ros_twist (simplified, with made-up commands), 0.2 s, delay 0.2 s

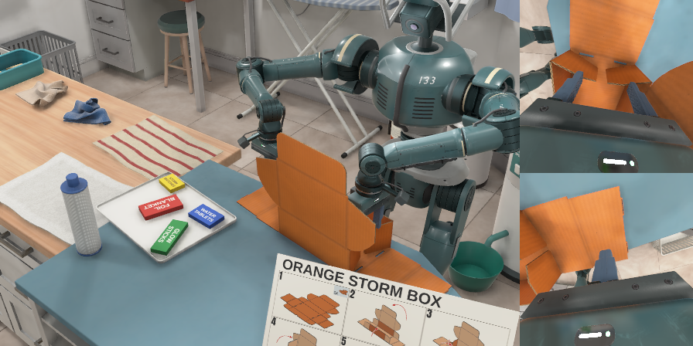R 422 -251 74, 3 -1 -100, -14 -99 0, 0. L 506 121 101, 2 -1 -100, 99 -14 3, 80. Base. Camera 1574 720 1086, -63 -55 -55, -64 77 -4

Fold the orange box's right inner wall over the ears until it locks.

right_twist: {linear: {x: 0.018, y: -0.117, z: -0.109}, angular: {x: 0.01, y: 0.07, z: -0.02}}
right_gripper: {position: 0.000}
left_twist: {linear: {x: 0.000, y: 0.000, z: 0.000}, angular: {x: 0.00, y: 0.00, z: 0.00}}
left_gripper: {position: 0.081}
cmd_vel: {linear: {x: 0.000, y: 0.000}, angular: {z: 0.00}}
